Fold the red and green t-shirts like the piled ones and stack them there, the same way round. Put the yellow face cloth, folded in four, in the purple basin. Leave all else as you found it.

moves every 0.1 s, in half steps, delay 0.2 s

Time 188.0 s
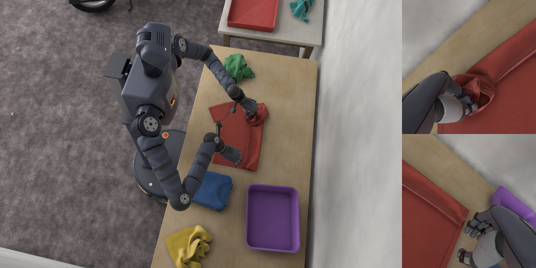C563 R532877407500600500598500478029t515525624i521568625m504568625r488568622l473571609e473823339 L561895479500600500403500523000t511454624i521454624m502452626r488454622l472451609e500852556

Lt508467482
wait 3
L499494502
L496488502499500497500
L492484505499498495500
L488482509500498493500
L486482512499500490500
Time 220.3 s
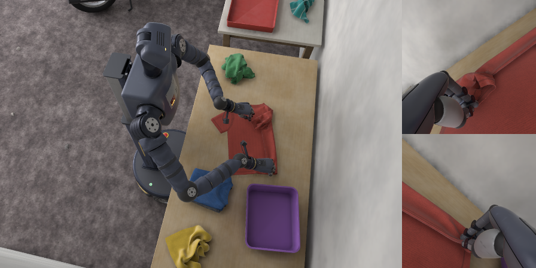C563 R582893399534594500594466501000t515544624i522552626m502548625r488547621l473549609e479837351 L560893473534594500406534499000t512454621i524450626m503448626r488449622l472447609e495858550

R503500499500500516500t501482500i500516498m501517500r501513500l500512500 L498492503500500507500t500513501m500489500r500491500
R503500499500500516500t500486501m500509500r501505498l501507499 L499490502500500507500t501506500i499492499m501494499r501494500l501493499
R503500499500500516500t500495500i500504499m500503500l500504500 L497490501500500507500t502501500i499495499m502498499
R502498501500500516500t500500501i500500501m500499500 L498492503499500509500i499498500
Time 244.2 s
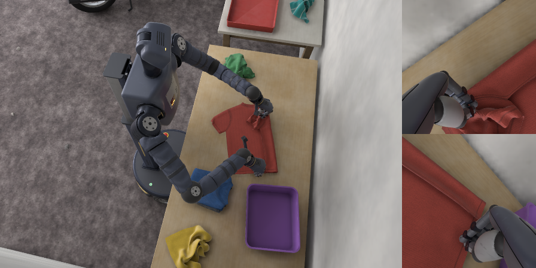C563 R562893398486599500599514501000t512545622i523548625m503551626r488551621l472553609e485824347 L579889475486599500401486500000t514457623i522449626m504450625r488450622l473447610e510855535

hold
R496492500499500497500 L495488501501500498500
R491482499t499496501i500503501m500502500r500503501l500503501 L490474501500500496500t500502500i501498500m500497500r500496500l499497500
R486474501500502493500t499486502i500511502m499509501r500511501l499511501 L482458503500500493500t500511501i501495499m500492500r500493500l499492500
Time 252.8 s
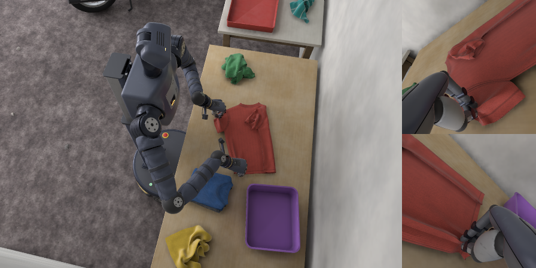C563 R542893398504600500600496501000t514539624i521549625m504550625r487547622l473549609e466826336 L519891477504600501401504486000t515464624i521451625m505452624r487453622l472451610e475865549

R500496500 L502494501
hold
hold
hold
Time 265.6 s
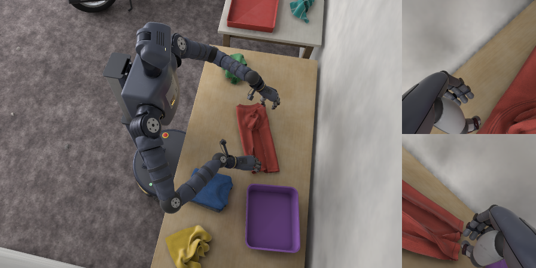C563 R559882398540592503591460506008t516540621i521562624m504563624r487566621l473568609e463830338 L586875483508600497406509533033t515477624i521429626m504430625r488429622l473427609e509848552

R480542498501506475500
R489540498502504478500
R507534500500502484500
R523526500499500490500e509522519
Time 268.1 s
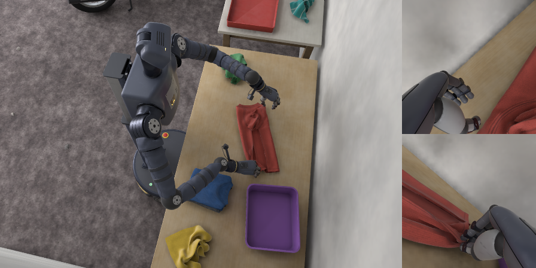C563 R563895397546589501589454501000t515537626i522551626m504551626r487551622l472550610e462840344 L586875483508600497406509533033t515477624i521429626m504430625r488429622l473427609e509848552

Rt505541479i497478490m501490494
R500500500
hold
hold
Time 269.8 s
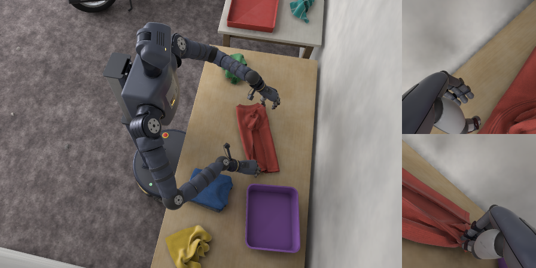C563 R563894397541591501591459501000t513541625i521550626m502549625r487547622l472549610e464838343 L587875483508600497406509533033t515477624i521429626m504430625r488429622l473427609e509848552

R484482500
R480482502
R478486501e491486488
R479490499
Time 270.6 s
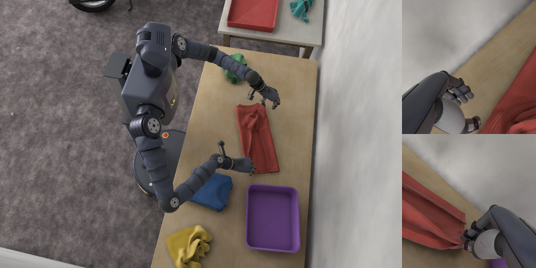C563 R556887397541591500591459501000t513541625i521550626m502550625r487547622l472549610e461834339 L587875483508600497406509533033t515477624i521429626m504430625r488429622l473427609e509848552

R498500499
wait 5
R497500501
hold
hold
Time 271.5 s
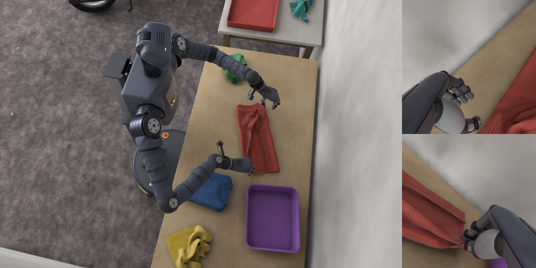C563 R555887397541591500591459501000t513541625i521550626m502549625r487547622l472549610e459833339 L587875483508600497406509533033t515477624i521429626m504430625r488429622l473427609e509848552

hold
R497502501
R496504500501500503500
R494508499
R491510499501500503500
R488514500500502504500
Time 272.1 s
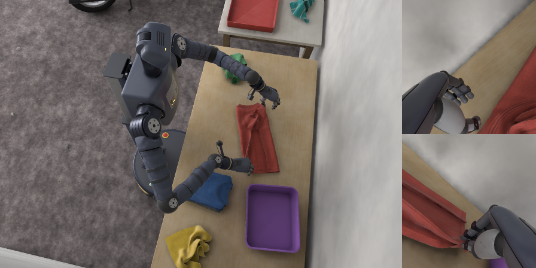C563 R554888397540592500592460501000t513541625i521550626m502550625r487547622l472549610e459833338 L587875483508600497406509533033t515477624i521429626m504430625r488429622l473427609e509848552

R488514500500500507500
R489514498501500505500
R492510498500500504500
R493508500
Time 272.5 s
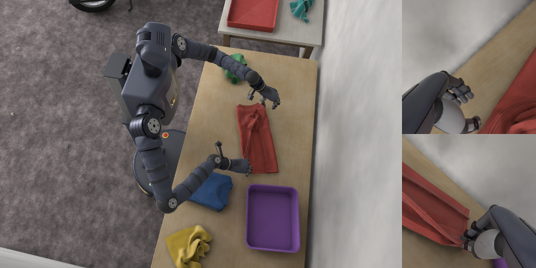C563 R551891397537593500593463501000t513541625i521550626m502550625r487547622l472549610e458834338 L586875483508600497406509533033t515477624i521429626m504430625r488429622l473427609e509848552

R496504500501500503500
R496504500
hold
R500500500
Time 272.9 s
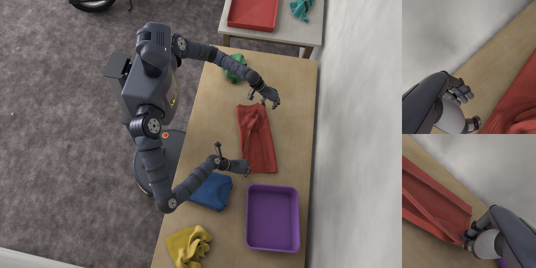C563 R550893397534594501594466501000t513541625i521550626m502550625r487547622l472549610e458834338 L586875483508600497406509533033t515477624i521429626m504430625r488429622l473427609e509848552

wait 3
R500500500499500502500t506533483i498481491m503492495r500502500l500502500
R500500500499500506500t504515493i499495497m502501498r500508500l499507500
R502498501500500507500t502494499i500510500m501511500r499515501l500517500
R502498501500500507500t502485500i500514500m501511500r500518501l500518500
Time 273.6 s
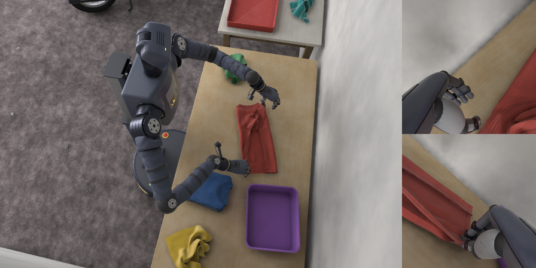C563 R550893397534594501594466501000t513542625i521551626m502550625r487547622l472549610e458833338 L586875483508600497406509533033t515477624i521429626m504430625r488429622l473427609e509848552

R500500500499500506500t502483500i500515499m501515500r501511500
R500500500499500506500i500509499m501509500r501506499l501506499
R500500500500500507500t500496500i500503500m500504500
R500500500500500507500
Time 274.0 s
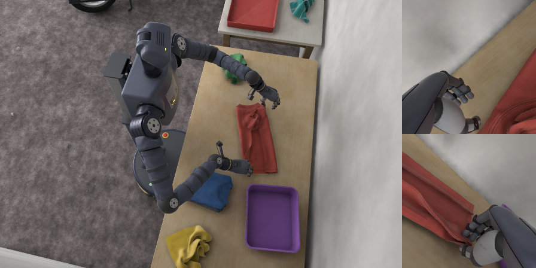C563 R550893397529596500596471501018t515531624i521564626m504562625r487565622l472567610e460832338 L587875483508600497406509533033t515477624i521429626m504430625r488429622l473427609e509848552

Ri500499500
Rt500501500i500499500
hold
hold
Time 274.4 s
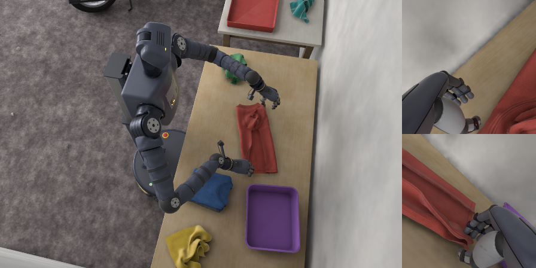C563 R550893397525597500597475501026t515526624i521567626m504567625r488567621l473569609e461831338 L587875483508600497406509533033t515477624i521429626m504430625r488429622l473427609e509848552

R500494500499500502500
R500488500499500506500
R498482499499502509500
R497478498499502509500
R497472498499500509500
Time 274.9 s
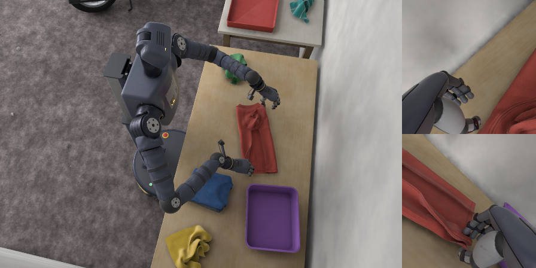C563 R549891397522598500598478501025t515527624i521566625m504566625r488567621l473569609e462830338 L586875483508600497406509533033t515477624i521429626m504430625r488429622l473427609e509848552

R498468499500498507500e512474491
R499472497500500507500
R498476496
R498482496
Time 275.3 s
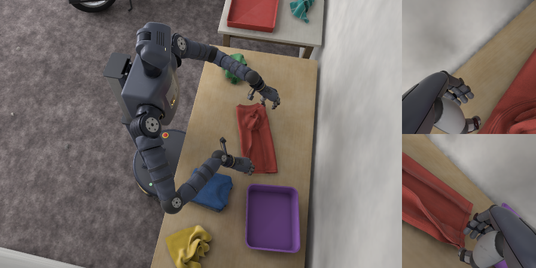C563 R549885397516599500599484501025t515527624i521566625m504566625r488567621l473569609e464826336 L586875483508600497406509533033t515477624i521429626m504430625r488429622l473427609e509848552

R499486497
hold
R500498500
hold
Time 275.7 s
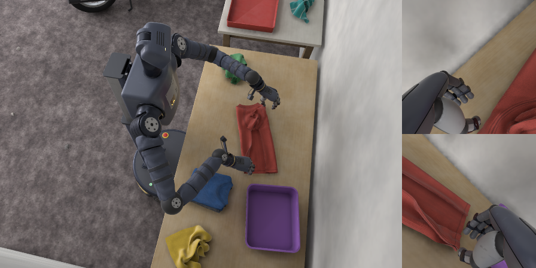C563 R548882396515599500599485500025t515527624i521566625m504566625r488567621l473569609e465824335 L586875483508600497406509533033t515477624i521429626m504430625r488429622l473427609e509848552

hold
R501500505501502503500t500502500i500498500r500497500l500497500
R504500514501506503500t501512497i500493498m500497499
R506500522501510503500t500502500i500498500m500499500
R506504529500512504500t501512497i500493498m501496499
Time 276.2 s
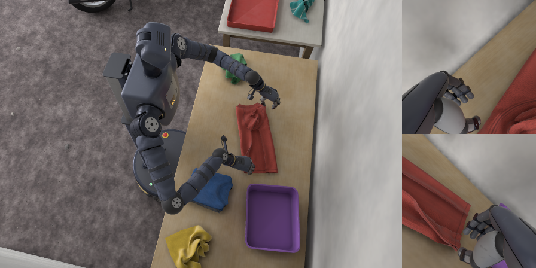C563 R548882396514599500599486500024t515527624i521566625m504566625r488566621l472569609e465824335 L586875483508600497406509533033t515477624i521429626m504430625r488429622l473427609e509848552

R507506532500514504500t499496502i500502501m500499501
R507508532500516504500t500503500i500498500m500499500
R506510529500516507500t499494502i500503501m500501501
R507512527500514507500m500500501
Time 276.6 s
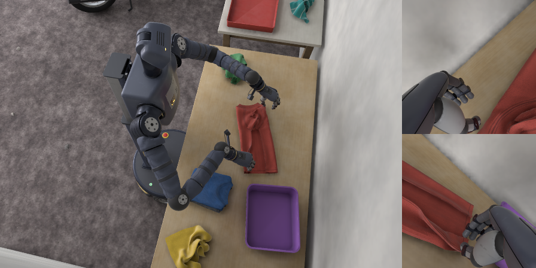C563 R550882402511599499599489491010t516536622i521560624m504563625r488564621l472566609e471828340 L587875483508600497406509533033t515477624i521429626m504430625r488429622l473427609e509848552

R506514522501514505500m500500501
R504516516501512505500m500499499
R503520511501512505500m500500499e518510520
R504524509501510505500
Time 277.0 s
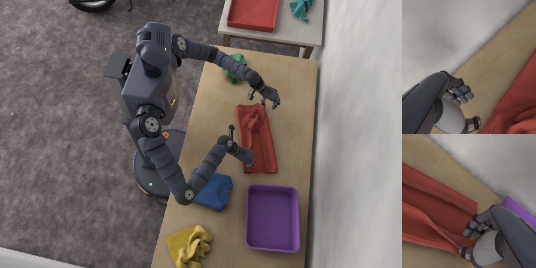C563 R551886408505600499598495479017t515531624i521563625m504564626r488564621l472566609e477833347 L587875483508600497406509533033t515477624i521429626m504430625r488429622l473427609e509848552

R503524506501508505500
R503524506501506505500
R503520502500504504500
R502514501
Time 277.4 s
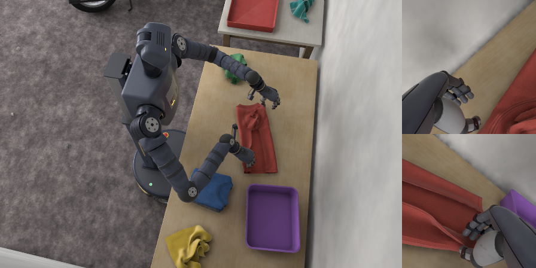C563 R552890410502600500596498472018t515531624i521563625m504564625r488564621l472566609e480835351 L587875483508600497406509533033t515477624i521429626m504430625r488429622l473427609e509848552

R500508500500502500500
hold
hold
hold
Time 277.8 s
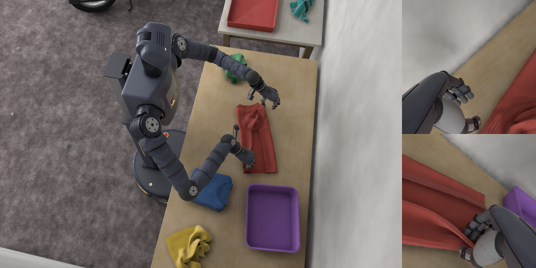C563 R552893410500600500595500470018t515531624i521563625m504564625r488564621l472566609e480837352 L587875483508600497406509533033t515477624i521429626m504430625r488429622l473427609e509848552

hold
Rt500505500i500496500m500496500r500496500l500496500
hold
Rt500505500i500495500m500496500r500495500l500496500
Rt500505500i500495500m500495500r500495500l500496500
Rt500505500i500495500l500496500
Rt500505500i500495500m500495500r500495500l500496500
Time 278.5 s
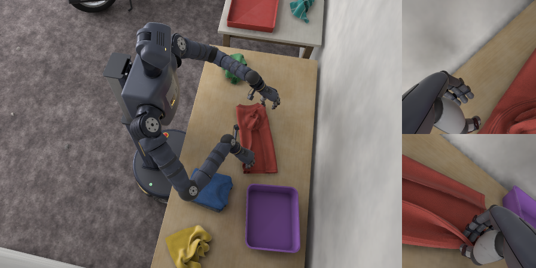C563 R552893410500600500595500470010t515535625i521559625m504560625r488560621l472562609e480837352 L587875483508600497406509533033t515477624i521429626m504430625r488429622l473427609e509848552

Rt500505500i500495500m500495500r500495500l500496500
Rt500506500i500494500m500495500r500495500l500496500
Rt500507499i500493499m500495500r500495500l500496500
Rt500508499i500493498m500495500r500495500l500495500
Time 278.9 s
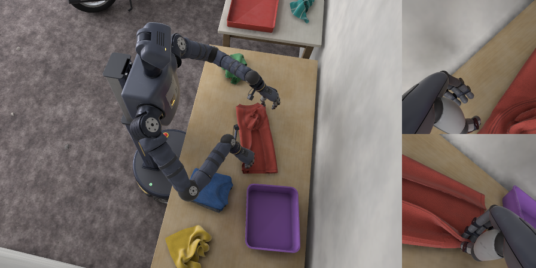C563 R552893410500600500595500470001t515539625i521555626m504555625r488555622l472558609e480837352 L587875483508600497406509533033t515477624i521429626m504430625r488429622l473427609e509848552

Rt500504498i499495498r500496500l500495500
Rt502518493i498490496m501496497l501495500
Rt504534486i497482492m501491495
Rt506544479i497478489m501489494
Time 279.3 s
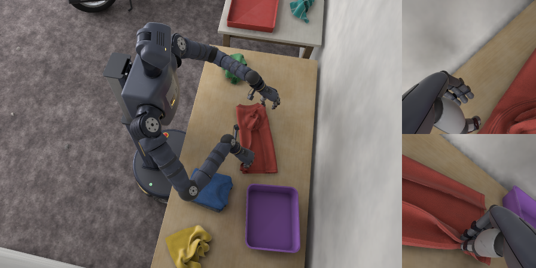C563 R552893410500600500595500470000t514539626i522551626m504551627r487548622l472552609e480837352 L587875483508600497406509533033t515477624i521429626m504430625r488429622l473427609e509848552

hold
hold
Ri496478489
hold
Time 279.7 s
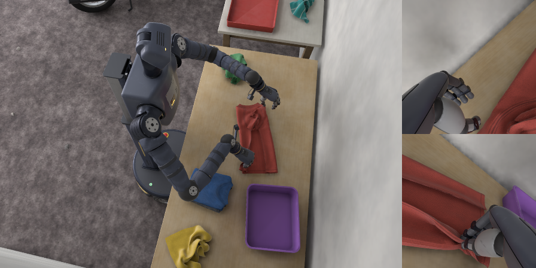C563 R552893410500600500595500470000t514542626i522550626m503551626r488547622l473549609e480837352 L587875483508600497406509533033t515477624i521429626m504430625r488429622l473427609e509848552

hold
R500496500500498500500
R503490499
R507484500500496500500
R510484499500492500500
R513486498500490500500
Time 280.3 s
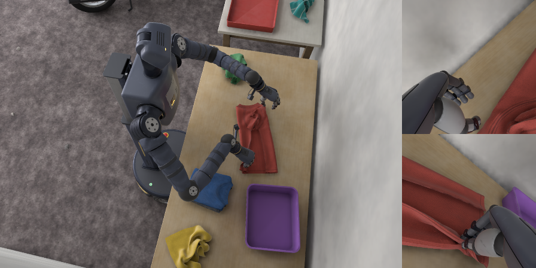C563 R552892410500600500596500471000t513542625i522551626m503551626r488547622l473549609e481836352 L587875483508600497406509533033t515477624i521429626m504430625r488429622l473427609e509848552

R517488498502488501500
R519492499501486503500
R519496499501486505500
R516498500501488505500
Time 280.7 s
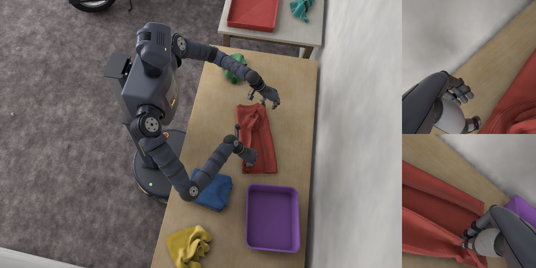C563 R556889410499600500598501479000t513542625i522551626m503551626r488547622l473549609e482834351 L586875483508600497406509533033t515477624i521429626m504430625r488429622l473427609e509848552

R513498501501492505500
hold
hold
hold
